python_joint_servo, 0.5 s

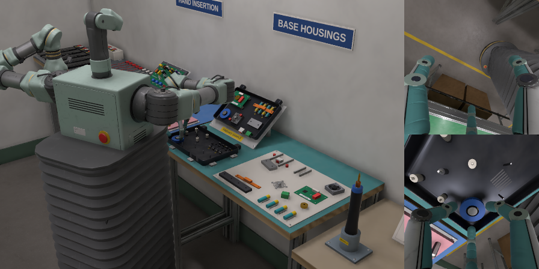R joints 81 10 -95 88 -130 100 58, 487 17 820, 0 -1 -100, -98 18 0, 61, tips 0 -38 146, 33 19 146, -33 19 147. L joints 113 97 -79 138 -127 151 -71, 220 422 1041, 0 0 -100, 56 -83 0, 142, tips 0 82 147, 71 -41 147, -71 -41 147. Torso joints 329. Base. Camera -1076 -988 1711, 78 44 -44, 48 -88 -2
right.servo_j([1.419, 0.167, -1.658, 1.529, -2.264, 1.752, 1.016])
right.gripper.move(0.061)
right.move_thumb(0.000, -0.038, 0.146)
right.move_index(0.033, 0.019, 0.146)
right.move_middle(-0.033, 0.019, 0.147)
left.servo_j([1.979, 1.687, -1.376, 2.417, -2.224, 2.635, -1.247])
left.gripper.move(0.142)
left.move_thumb(0.000, 0.082, 0.147)
left.move_index(0.071, -0.041, 0.147)
left.move_middle(-0.071, -0.041, 0.147)
torso.move(0.329)
base.move(0.000, 0.000, 0.000)

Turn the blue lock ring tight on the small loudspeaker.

right.gripper.move(0.034)
right.move_thumb(0.000, -0.025, 0.146)
right.move_index(0.021, 0.013, 0.146)
right.move_middle(-0.022, 0.012, 0.147)
